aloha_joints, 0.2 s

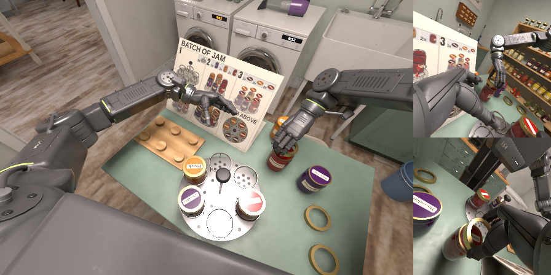R joints 104 20 -139 70 160 -80 -131, 482 -133 130, -9 5 -100, -86 50 10, 67, tips 13 1 105, 18 80 106, 3 81 105, -11 77 102, -23 77 91. L joints 50 46 -58 86 136 -61 -6, 482 88 191, -61 -71 -35, -75 66 -1, 81, tips 12 11 103, 18 -85 105, 3 -89 106, -11 -91 102, -23 -88 86. Torso joints 791. Base. Camera 124 23 600, 54 17 -82, 30 -95 0
[0.866, 0.797, -1.014, 1.494, 2.370, -1.056, -0.098, 1.00, 0.012, 0.011, 0.103, 0.018, -0.085, 0.105, 0.003, -0.089, 0.106, -0.011, -0.091, 0.102, -0.023, -0.088, 0.086, 1.808, 0.349, -2.427, 1.216, 2.801, -1.400, -2.290, 0.83, 0.013, 0.001, 0.105, 0.018, 0.080, 0.106, 0.003, 0.081, 0.105, -0.011, 0.077, 0.102, -0.023, 0.077, 0.091, 0.791, 0.000, 0.000, 0.000]

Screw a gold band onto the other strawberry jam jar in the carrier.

[0.866, 0.797, -1.014, 1.494, 2.370, -1.056, -0.098, 1.00, 0.012, 0.011, 0.103, 0.018, -0.089, 0.104, 0.003, -0.089, 0.106, -0.011, -0.090, 0.102, -0.024, -0.088, 0.086, 1.793, 0.331, -2.485, 1.190, 2.854, -1.400, -2.349, 0.65, 0.013, 0.019, 0.104, 0.017, 0.071, 0.106, 0.003, 0.075, 0.105, -0.010, 0.073, 0.102, -0.023, 0.077, 0.091, 0.792, 0.000, 0.000, 0.000]
